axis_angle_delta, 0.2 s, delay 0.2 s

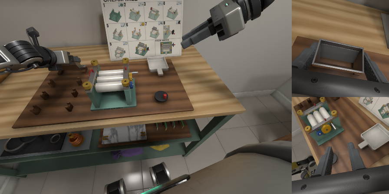R 398 -249 1018, 44 63 -65, 82 -57 0, 31. L 675 169 873, 79 -18 -59, -21 -98 1, 87. Base. Head -19 50. Camera 113 -25 1167, 61 -21 -77, -32 -95 0

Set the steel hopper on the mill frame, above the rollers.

right position: 0.0 0.0 0.0
left position: -3.7 -3.3 6.0; rotation: -0.44 -0.32 -0.84 0.1; gripper: 7.7
base: 0.0 0.0 0.0
head: 0.2 0.0
